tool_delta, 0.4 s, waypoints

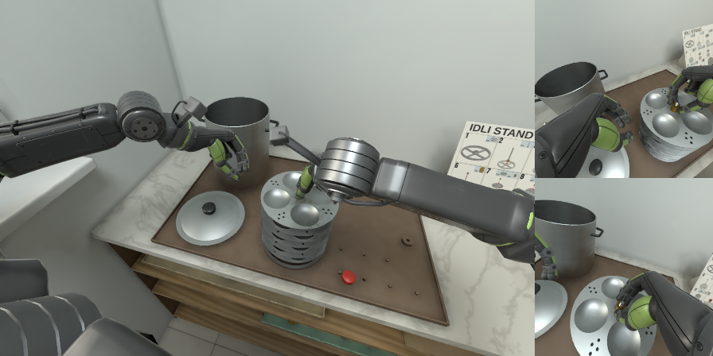R 78 364 351, -29 94 16, 44 -2 90, 12, tips 16 33 124, 24 61 125, 6 60 125, -10 43 56, -22 42 51. L -65 341 392, 45 87 -20, -40 0 -92, 12, tips 15 -33 125, 24 -60 125, 6 -60 125, -10 -40 66, -22 -39 59. Base. Camera 1440, 0 68 73, 100 0 0

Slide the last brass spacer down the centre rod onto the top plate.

R500500500500500500513t500493500i500506500m500508500r500498505l500498504 L500500500501501499501t500500500i500500500r500500499l501500500 B500499500
